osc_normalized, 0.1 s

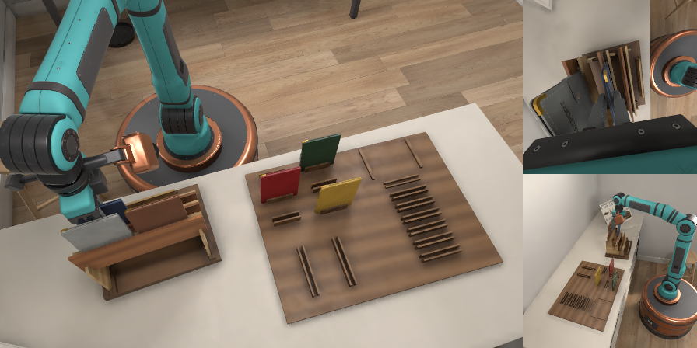R 568 -290 252, 0 -1 -100, -99 14 0, 14. Base. Camera 998 -154 930, -45 23 -86, 47 88 -1

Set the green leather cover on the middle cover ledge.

[0.001, 0.000, 0.064, 0.000, 0.000, 0.000, 0.75, 0.000, 0.000, 0.000]
